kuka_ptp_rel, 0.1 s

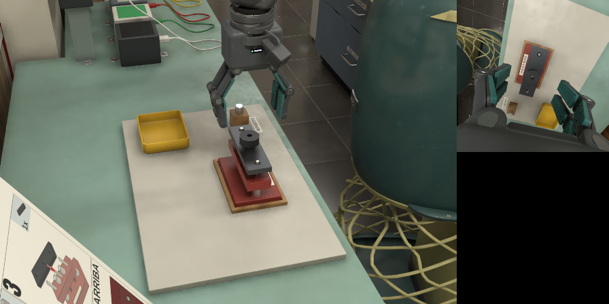R joints 164 -12 56 101 -7 -61 137, 447 294 162, 0 -1 -100, 97 23 -1, 86. Torso joints 424. Camera 491 1051 623, -1 -81 -58, -100 1 0

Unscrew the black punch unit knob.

PTP_REL {A1 -2.06, A2 0.42, A3 0.98, A4 0.70, A5 -2.73, A6 0.88, A7 2.27}
GRIP(49.2)
